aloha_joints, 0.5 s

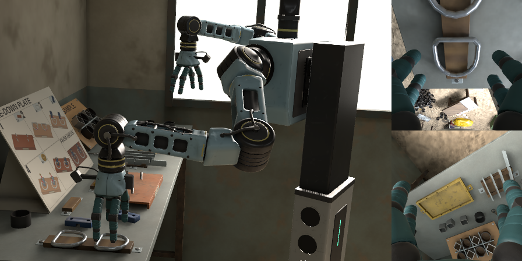R joints 99 32 -86 97 98 -98 -24, 465 -94 258, 0 0 -100, 0 100 0, 112, tips 19 -66 131, 19 66 131, -19 66 131, -19 -66 131. L joints -50 38 62 105 60 -97 87, 173 606 56, 0 0 -100, 48 -88 0, 88, tips 19 52 131, 19 -52 131, -19 -52 131, -19 52 131. Torso joints 755. Base. Camera -556 1381 546, 54 -81 -24, -83 -56 4
[-0.875, 0.669, 1.084, 1.826, 1.053, -1.690, 1.525, 0.79, 0.019, 0.052, 0.131, 0.019, -0.052, 0.131, -0.019, -0.052, 0.131, -0.019, 0.052, 0.131, 1.722, 0.556, -1.493, 1.686, 1.718, -1.712, -0.426, 1.00, 0.019, -0.066, 0.131, 0.019, 0.066, 0.131, -0.019, 0.066, 0.131, -0.019, -0.066, 0.131, 0.755, 0.000, 0.000, 0.000]

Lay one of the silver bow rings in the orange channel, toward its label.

[-0.842, 0.659, 1.006, 1.765, 1.016, -1.616, 1.526, 0.79, 0.019, 0.052, 0.131, 0.019, -0.052, 0.131, -0.019, -0.052, 0.131, -0.019, 0.052, 0.131, 1.722, 0.556, -1.493, 1.686, 1.718, -1.712, -0.426, 1.00, 0.019, -0.066, 0.131, 0.019, 0.066, 0.131, -0.019, 0.066, 0.131, -0.019, -0.066, 0.131, 0.755, 0.000, 0.000, 0.000]
